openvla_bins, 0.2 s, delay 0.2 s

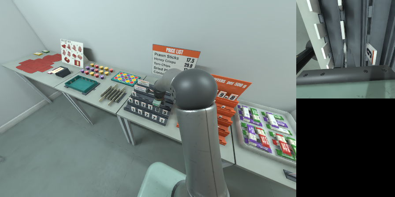R 72 76 753, 0 68 73, 42 -66 62, 5. Base. Camera 684, 0 -68 -73

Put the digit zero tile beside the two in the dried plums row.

128 120 119 128 128 128 0 128 128 128
